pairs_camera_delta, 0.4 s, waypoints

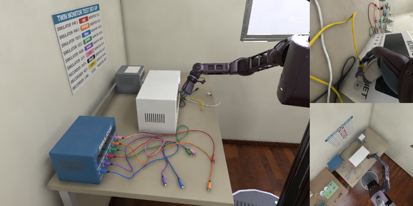R 166 -27 1296, -51 65 56, -15 57 -81, 1, tips 15 29 89, 16 48 91, 6 38 53, -9 37 46, -18 35 42. Base. Camera 666, -4 -87 -49

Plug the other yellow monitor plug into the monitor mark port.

position x=-8 y=-3 z=+0 rotation rx=-1.2 ry=-0.1 rz=+0.6 grip=-1 thumb thumb_x=+2 thumb_y=+17 thumb_z=-10 index index_x=+4 index_y=-18 index_z=-13 middle middle_x=+0 middle_y=+0 middle_z=-1 ring ring_x=+0 ring_y=-1 ring_z=+0 little little_x=+0 little_y=+0 little_z=+0 | base forward=+0 left=+0 turn_left=+0.0
